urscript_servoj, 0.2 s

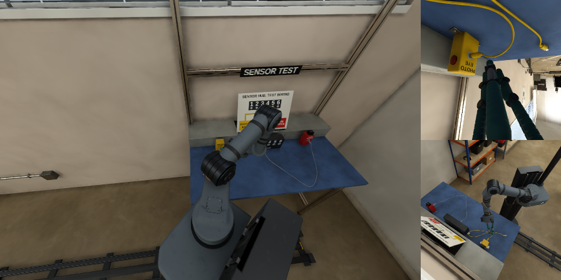R joints 61 40 64 115 61 58 -67, 302 -438 107, 76 2 -65, -54 58 -61, 20. Torso joints 918. Base. Camera -12 105 892, 42 -54 -73, -79 -61 0
servoj([1.0582, 0.7014, 1.1099, 2.0090, 1.0638, 1.0092, -1.1670])
rq_move(216)
set_torso([0.918])
set_base([0.000, 0.000, 0.0000])

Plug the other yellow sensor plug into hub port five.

servoj([1.1038, 0.6012, 1.1101, 1.9252, 0.8702, 1.0262, -1.1487])
set_base([0.000, 0.000, -0.0001])
